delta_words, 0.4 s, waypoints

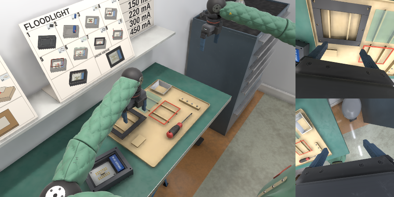R 315 628 1099, 0 100 0, 75 0 67, 110. L -73 775 736, 0 100 -1, 73 1 68, 101. Camera 863, -1 68 74, 100 2 0

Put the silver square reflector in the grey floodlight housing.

R right 0 tipaway 0 L right 62 down 1 away 131 ccw 4
